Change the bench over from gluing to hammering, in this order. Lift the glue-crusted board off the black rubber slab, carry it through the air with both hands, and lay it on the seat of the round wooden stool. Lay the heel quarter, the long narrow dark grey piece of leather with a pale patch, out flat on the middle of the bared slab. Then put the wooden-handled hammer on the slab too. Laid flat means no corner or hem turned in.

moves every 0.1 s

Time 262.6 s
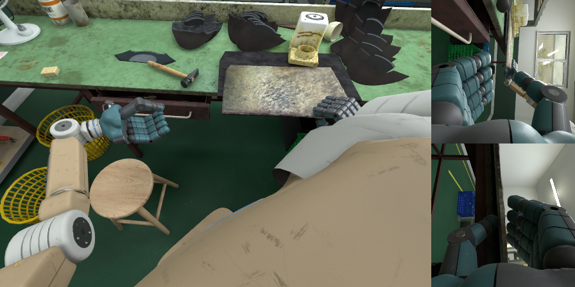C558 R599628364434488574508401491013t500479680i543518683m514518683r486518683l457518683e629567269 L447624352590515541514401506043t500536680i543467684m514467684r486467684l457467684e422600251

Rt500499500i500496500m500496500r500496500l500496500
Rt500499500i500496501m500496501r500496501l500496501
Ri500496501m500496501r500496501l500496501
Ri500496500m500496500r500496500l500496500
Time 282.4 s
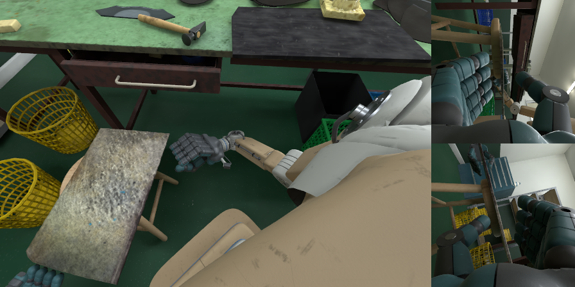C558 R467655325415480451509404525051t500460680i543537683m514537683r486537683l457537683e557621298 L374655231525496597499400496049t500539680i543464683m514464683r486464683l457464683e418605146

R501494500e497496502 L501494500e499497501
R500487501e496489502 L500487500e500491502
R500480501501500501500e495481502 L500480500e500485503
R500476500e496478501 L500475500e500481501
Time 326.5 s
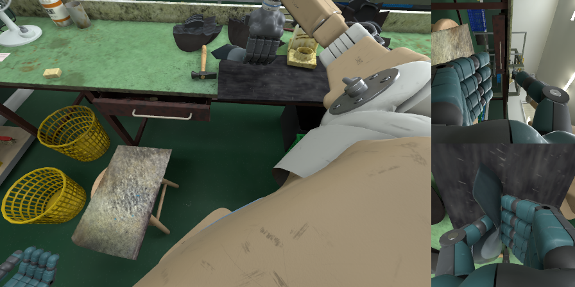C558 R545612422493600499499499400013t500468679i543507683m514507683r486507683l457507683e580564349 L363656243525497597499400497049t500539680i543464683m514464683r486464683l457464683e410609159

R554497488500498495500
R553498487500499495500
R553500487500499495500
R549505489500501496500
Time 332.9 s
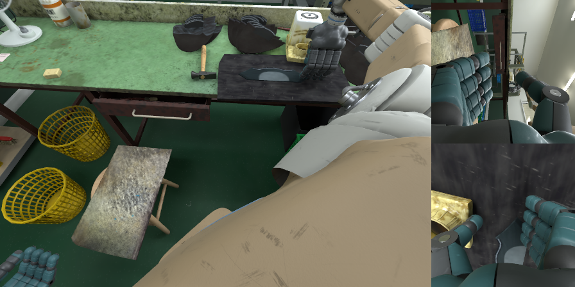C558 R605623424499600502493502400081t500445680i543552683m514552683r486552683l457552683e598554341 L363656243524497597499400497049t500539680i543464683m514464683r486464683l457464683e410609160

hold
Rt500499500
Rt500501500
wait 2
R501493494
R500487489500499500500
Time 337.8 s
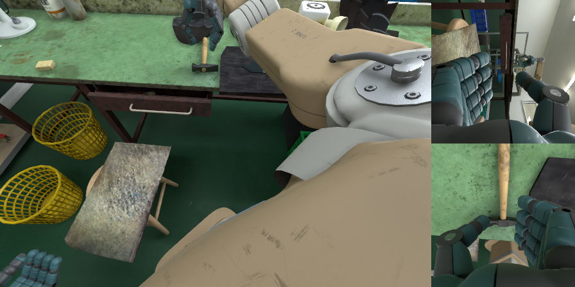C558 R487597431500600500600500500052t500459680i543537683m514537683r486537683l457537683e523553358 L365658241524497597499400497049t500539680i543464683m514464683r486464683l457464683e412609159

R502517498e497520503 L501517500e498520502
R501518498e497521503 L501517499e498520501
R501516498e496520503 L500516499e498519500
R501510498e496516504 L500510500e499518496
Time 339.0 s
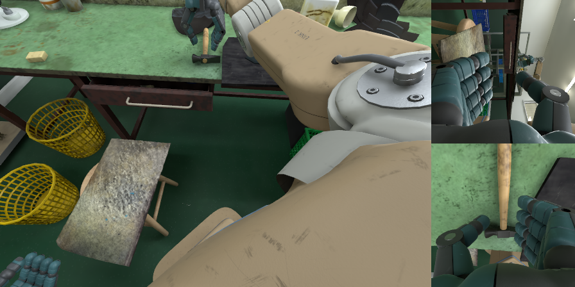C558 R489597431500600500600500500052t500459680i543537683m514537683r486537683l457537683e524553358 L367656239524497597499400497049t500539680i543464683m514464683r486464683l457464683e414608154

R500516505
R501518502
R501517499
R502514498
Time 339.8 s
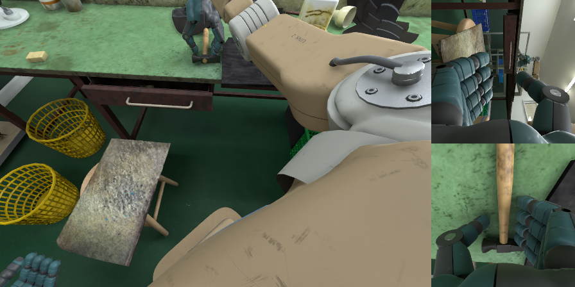C558 R489606432500600500600500500052t500459680i543537683m514537683r486537683l457537683e523555358 L367656239524497597499400497049t500539680i543464683m514464683r486464683l457464683e413608154

Rt500502500i500497500m500497500r500497500l500497500
Rt500505500i500495500m500495500r500495500l500495500
hold
Ri500495500m500495500r500495500l500495500
Rt500505500i500495500m500495500r500495500l500495500
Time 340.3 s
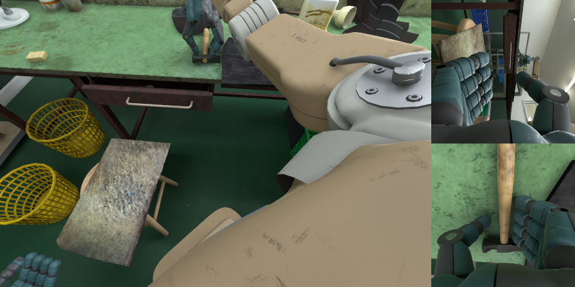C558 R489606432499600500600501501045t500462680i543533683m514533683r486533683l457533683e523555358 L367656239524497597499400497049t500539680i543464683m514464683r486464683l457464683e413608155

Ri500495500m500495500r500495500l500495500
Rt500505500i500495500m500495500r500495500l500495500
Ri500495500m500495500r500495500l500495500
Rt500504500i500495500m500495500r500495500l500495500
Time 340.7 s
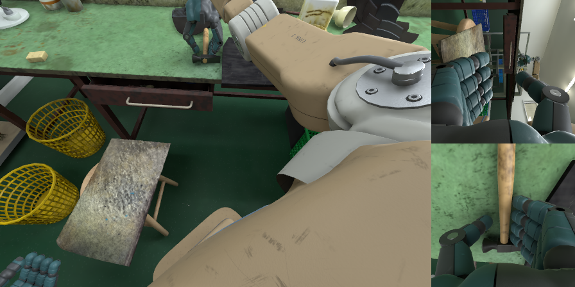C558 R488606432499600500600501501036t500465680i543527683m514527683r486527683l457527683e523555358 L367656239524497597499400497049t500539680i543464683m514464683r486464683l457464683e413608155

Rt500504500i500495500m500495500r500495500l500495500
Rt500504500i500496500m500496500r500496500l500496500
Rt500504500i500495500m500495500r500495500l500495500
Rt500504500i500495500m500495500r500495500l500495500
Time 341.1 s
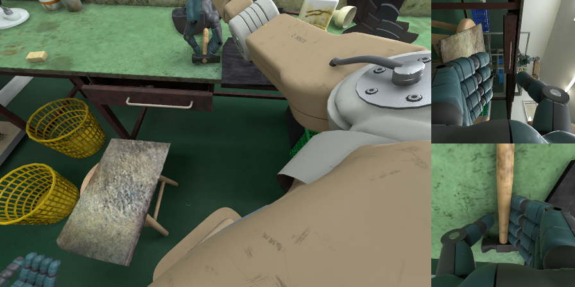C558 R489606432499600500600501501028t500468680i543523683m514523683r486523683l457523683e523555358 L367656239524497597499400497049t500539680i543464683m514464683r486464683l457464683e413608155

Rt500504500i500495500m500495500r500495500l500495500
Rt500504500i500501500m500495500r500495500l500495500
Rt500504500m500495500r500495500l500495500
Rt500504500m500495500r500495500l500495500
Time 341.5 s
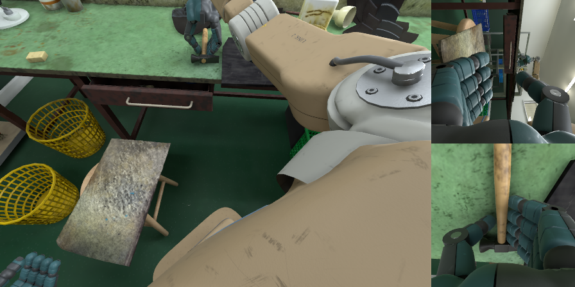C558 R489606432500600500600500500021t500472680i543519684m514519684r486519684l457519684e523555358 L367656239524497597499400497049t500539680i543464683m514464683r486464683l457464683e413608155

Rt500504500m500495500r500495500l500495500
Rt500499500m500494500r500494500l500494500
Rt500499500m500499500r500498500
Rr500499499l500494499
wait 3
Rr500499500
hold
Rl500498500
Rt500509498i500496499m500496499r500496499l500496499
Rt500518493i500492497m500492497r500492497l500492497
Rt500526489i500488495m500488495r500488495l500488495
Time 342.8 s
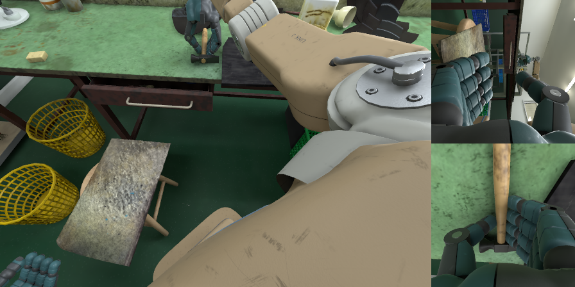C558 R489606432500600500600500500016t500474679i543517683m514517683r486517683l457517683e523555358 L367656239524497597499400497049t500539680i543464683m514464683r486464683l457464683e413608155

Rt500524490
hold
Ri500489496m500489496r500489496l500489496
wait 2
R501492499
R501483498500501501500
R501474496499505504500
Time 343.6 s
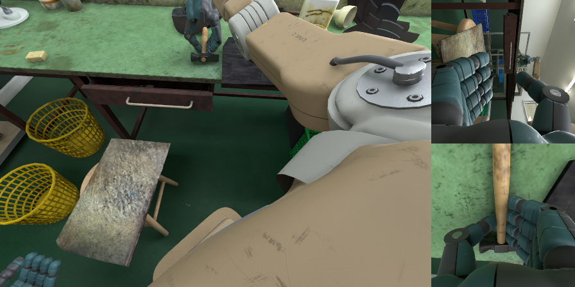C558 R489604432500600500600500500015t500475679i543516683m514516683r486516683l457516683e523554357 L367656239524497597499400497049t500539680i543464683m514464683r486464683l457464683e414608154

R503471493498510508500
R508475493498516510500
R514480494499521511500
R520486495500523510500
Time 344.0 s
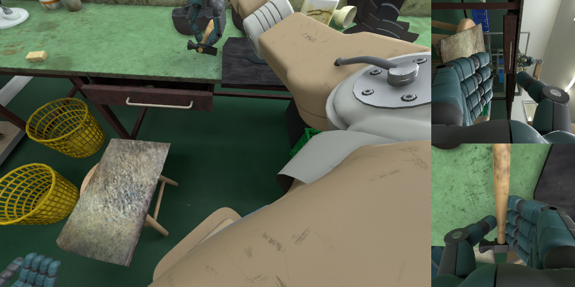C558 R491594430487599500597513478015t500475679i543516683m514516683r486516683l457516683e534556359 L367656239524497597499400497049t500539680i543464683m514464683r486464683l457464683e414608154

R525490495501524508500
R530493493502525507500
R533493489501525505500
R535493483500525503500
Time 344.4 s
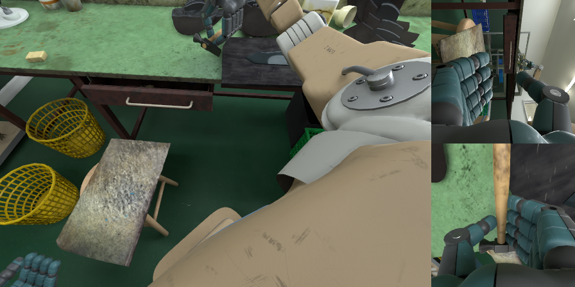C558 R503592427479597510580523445015t500475679i543516683m514516683r486516683l457516683e556562356 L367656239525497597499400497049t500539680i543464683m514464683r486464683l457464683e413608154

R535493478499525502500
R535495473498525500500
R534495470496525498500
R531496469495525497500
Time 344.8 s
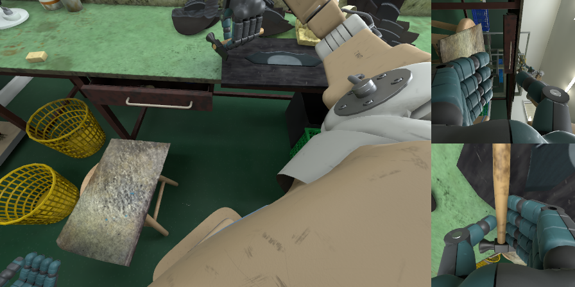C558 R517590416484598515554522419015t500475679i543516683m514516683r486516683l457516683e578560350 L367656239525497597499400497049t500539680i543464683m514464683r486464683l457464683e413608154

R529497470494525497500
R526499472493525496500
R523500474493524496500
R520502478493524496500
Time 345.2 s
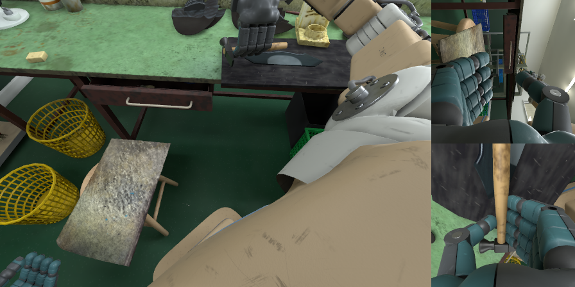C558 R526591406493599512526513404015t500475679i543516683m514516683r486516683l457516683e591553346 L367656239524497597499400497049t500539680i543464683m514464683r486464683l457464683e413608155

R517504482493525497500
R513508488494524498500
R509510492495522498500
R505512494495518499500
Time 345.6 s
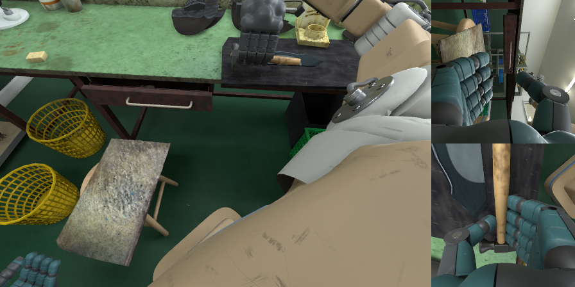C558 R533595399500600503486503401015t500475679i543516683m514516683r486516683l457516683e593553344 L367656239524497597499400497049t500539680i543464683m514464683r486464683l457464683e413608155

R502513497497513500500
R501513498498506500500
R500512498
R500506498500500500500
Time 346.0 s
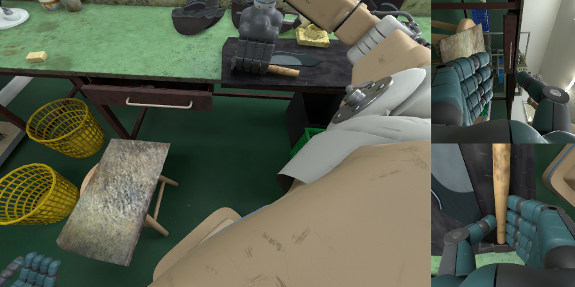C558 R534602398500600499474500403015t500475679i543516683m514516683r486516683l457516683e592558344 L367656239524497597499400497049t500539680i543464683m514464683r486464683l457464683e413608154

R501500499
hold
hold
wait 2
R499496499
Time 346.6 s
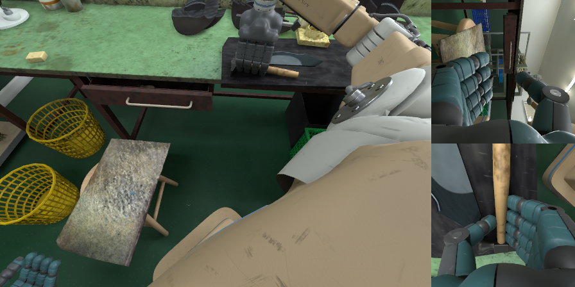C558 R534603398500600500474500403015t500475679i543516683m514516683r486516683l457516683e592559343 L367656239524497597499400497049t500539680i543464683m514464683r486464683l457464683e413608154

hold
hold
R500497499
hold
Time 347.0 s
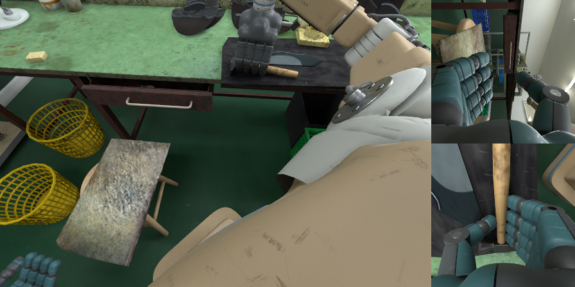C558 R533603398500600500474500403015t500475679i543516683m514516683r486516683l457516683e591559344 L367656239524497597499400497049t500539680i543464683m514464683r486464683l457464683e413608155

hold
R500497498
R499499496
R498500496
R499501497
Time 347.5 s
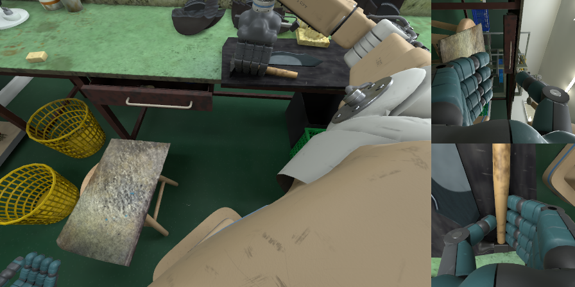C558 R533603398500600500474500403015t500475679i543516683m514516683r486516683l457516683e591560344 L367656239524497597499400497049t500539680i543464683m514464683r486464683l457464683e413608155

R500497498
hold
hold
hold
hold
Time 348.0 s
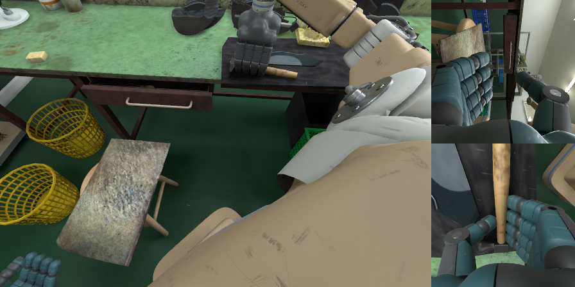C558 R533603398500600500474500403015t500475679i543516683m514516683r486516683l457516683e591560344 L367656239524497597499400497049t500539680i543464683m514464683r486464683l457464683e413608155

hold
R500498499t500516494i500492497m500492497r500492497l500492497
Rt500505498i500498499m500498499r500498499l500498499
Rt500499500i500501500m500501500r500501500l500501500
Rt500499500i500501500m500501500r500501500l500501500
Rt500498500i500502500m500502500r500502500l500502500
Rt500498500i500502500m500502500r500502500l500502500
Rt500494500i500508500m500508500r500508500l500508500
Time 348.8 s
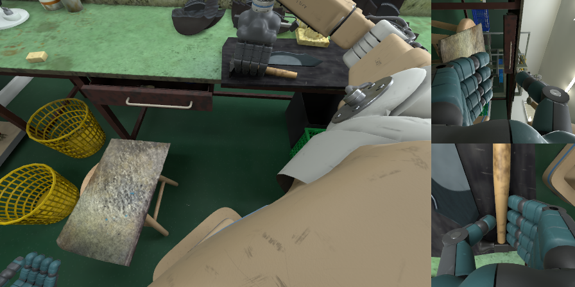C558 R532603398500600500474500403022t500472679i543519683m514519683r486519683l457519683e591560344 L367656239524497597499400497049t500539680i543464683m514464683r486464683l457464683e413608155

Rt500493501i500509500m500509500r500509500l500509500
Rt500495501
Rt500496501
R501498499t500493501i500505500m500505500r500505500l500505500
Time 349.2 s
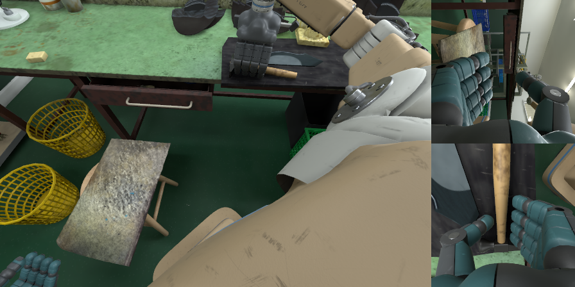C558 R532603398500600500474500403035t500467680i543528683m514528683r486528683l457528683e591560344 L367656239524497597499400497049t500539680i543464683m514464683r486464683l457464683e413608155

R501494499t500487500i500509500m500509500r500509500l500509500
R501488499t500486500
R501481498t500494500
R501477498t500501500
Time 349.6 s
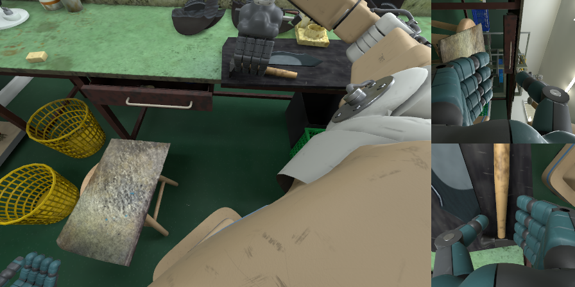C558 R533598398500600500474500403053t500457680i543536684m514536684r486536684l457536684e591557344 L367656239524497597499400497049t500539680i543464683m514464683r486464683l457464683e413608155

R501471498501500501500t500504500
R503468498502500502500
R503467497502500502500
R503469497501500502500
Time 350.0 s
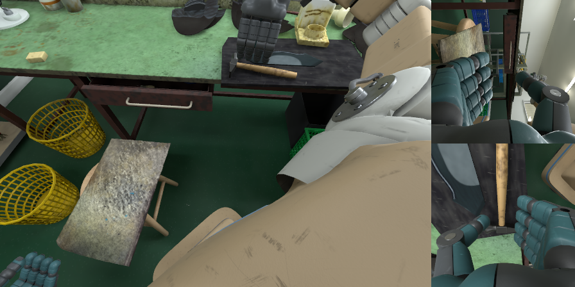C558 R533586397498600502474502403051t500460680i543536684m514536684r486536684l457536684e594547345 L367656239524497597499400497049t500539680i543464683m514464683r486464683l457464683e413608155

R503474498501500502500
R503481499
R502489498
R501496498500500501500
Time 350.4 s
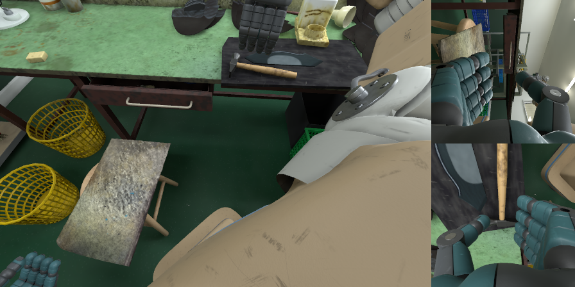C558 R534578397496600503474502403050t500460680i543536683m514536683r486536683l457536683e595540344 L367656239524497597499400497049t500539680i543464683m514464683r486464683l457464683e413608155

hold
hold
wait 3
R502499498
hold
